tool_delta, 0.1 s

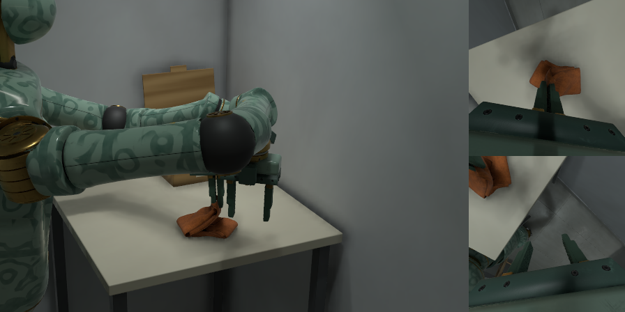R 46 582 1226, 0 100 1, 98 0 -20, 59. L -20 646 1413, 6 100 0, -100 6 6, 4. Base. Camera 723, 1 35 94, 100 -3 0

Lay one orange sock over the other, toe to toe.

R499501499499500499500 L502482517496500508496 B500500500
